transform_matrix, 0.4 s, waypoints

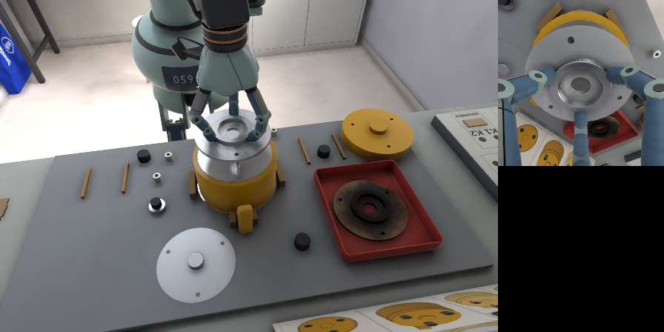R 468 83 163, 0 0 -100, -33 94 0, 64, tips 0 -41 146, 35 20 146, -35 20 146. Base. Camera 881 52 518, -66 9 -74, 16 99 -2
matrix: -0.943 -0.333 -0.001 0.468 -0.333 0.943 -0.002 0.083 0.002 -0.001 -1.000 0.163; gripper: 0.064; thumb: 0.000 -0.041 0.146; index: 0.035 0.020 0.146; middle: -0.035 0.020 0.146
base: 0.000 0.000 0.000

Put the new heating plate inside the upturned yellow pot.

matrix: -0.944 -0.331 -0.001 0.468 -0.331 0.944 -0.002 0.083 0.001 -0.001 -1.000 0.154; gripper: 0.050; thumb: 0.000 -0.024 0.143; index: 0.016 0.008 0.140; middle: -0.016 0.007 0.140
